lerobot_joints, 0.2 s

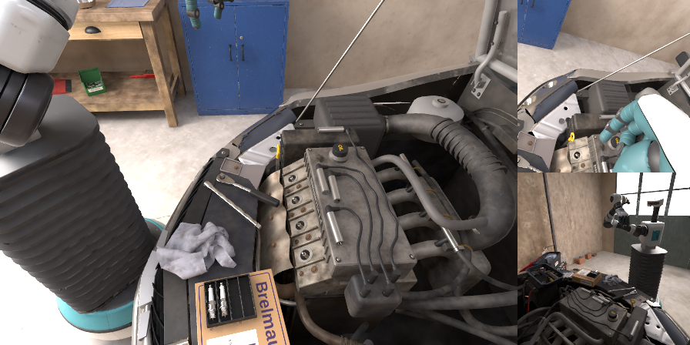R joints 45 107 107 118 -87 10, 338 -453 1283, -1 9 -100, 98 18 1, 30, tips 15 14 125, 15 75 126, 6 43 75, -10 40 66, -21 39 60. Torso joints 310. Camera -25 -915 1454, 52 48 -71, 68 -74 0
{"j1.pos": 44.7, "j2.pos": 107.4, "j3.pos": 107.0, "j4.pos": 117.9, "j5.pos": -86.7, "j6.pos": 10.4, "grip.pos": 31, "thumb_x.pos": 15.3, "thumb_y.pos": 14.0, "thumb_z.pos": 124.7, "index_x.pos": 15.2, "index_y.pos": 74.5, "index_z.pos": 125.6, "middle_x.pos": 6.0, "middle_y.pos": 43.1, "middle_z.pos": 74.7, "ring_x.pos": -10.0, "ring_y.pos": 39.8, "ring_z.pos": 65.9, "little_x.pos": -21.0, "little_y.pos": 38.9, "little_z.pos": 59.8, "t1.pos": 309.6}

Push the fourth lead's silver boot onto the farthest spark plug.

{"j1.pos": 37.0, "j2.pos": 105.9, "j3.pos": 97.5, "j4.pos": 117.8, "j5.pos": -80.7, "j6.pos": -3.3, "grip.pos": 23, "thumb_x.pos": 15.3, "thumb_y.pos": 18.0, "thumb_z.pos": 124.7, "index_x.pos": 16.2, "index_y.pos": 66.6, "index_z.pos": 124.6, "middle_x.pos": 6.0, "middle_y.pos": 43.1, "middle_z.pos": 73.7, "ring_x.pos": -10.0, "ring_y.pos": 39.9, "ring_z.pos": 65.9, "little_x.pos": -20.7, "little_y.pos": 38.9, "little_z.pos": 59.6, "t1.pos": 309.6}
